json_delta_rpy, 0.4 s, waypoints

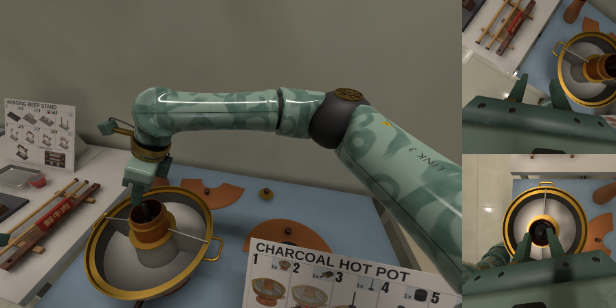R 498 89 317, 10 39 -92, 97 -25 0, 32. L 447 338 323, 46 -9 -88, -18 -98 0, 44. Base. Head -16 36. Camera 153 -24 643, 78 -22 -59, -28 -96 0

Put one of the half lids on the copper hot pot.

{"right": {"position": {"x": -5.8, "y": -103.6, "z": -42.7}, "rotation": {"roll": -6.0, "pitch": 1.2, "yaw": -6.4}}, "left": {"position": {"x": -0.1, "y": -0.3, "z": 0.3}}, "head": {"pan": 0.0, "tilt": 0.2}}
